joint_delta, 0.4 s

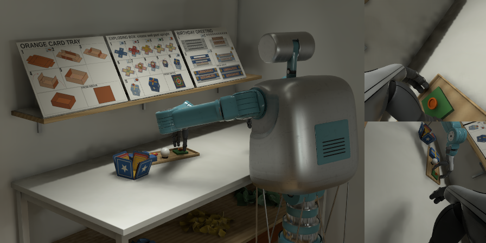R joints 44 37 -22 137 -117 100 172, 416 -165 124, 14 -12 -98, 43 90 -5, 96, tips 15 -27 114, 21 121 115, 4 121 115. L joints 80 44 -80 101 43 -63 56, 596 189 36, 2 0 -100, -99 13 -2, 64, tips 15 -8 125, 24 -86 126, 6 -86 125. Torso joints 231. Base. Camera -1413 1514 740, 81 -54 -24, -55 -83 1

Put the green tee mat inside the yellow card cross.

R500500500501500500500500t499499500i500500500m500500500 L485500497486499530482501t500500500i500500500m500501500 B500500500
